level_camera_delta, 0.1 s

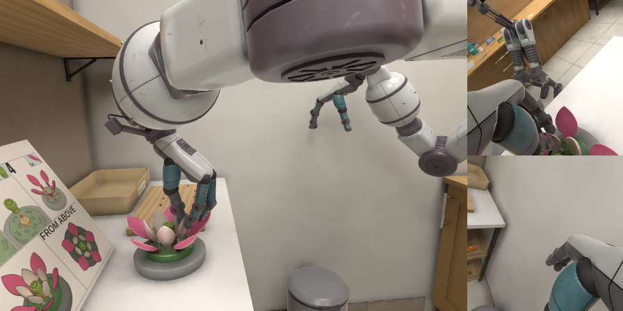R 353 129 1072, 0 100 0, -66 0 75, 119, tips 21 -14 152, 30 130 154, 6 130 155. L -104 247 553, -14 99 5, -97 -14 17, 0, tips 22 -50 153, 34 -67 154, 9 -67 154. Base. Camera 1151, -1 21 98, 100 2 0

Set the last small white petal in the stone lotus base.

R500500500500500500500t500500500 L500504500t502487496i498507497m499506497 B500500500
